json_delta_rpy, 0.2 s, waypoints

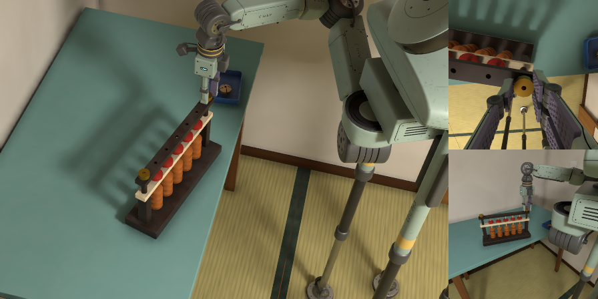R 555 -264 974, 0 0 -100, -51 -86 0, 25. Base. Camera 886 1045 2300, -19 -63 -75, -98 21 7

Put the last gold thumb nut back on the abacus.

{"arm": {"position": {"x": -1.0, "y": 0.6, "z": 0.0}, "rotation": {"roll": 0.0, "pitch": 0.0, "yaw": -26.9}, "grip": 0.17}}
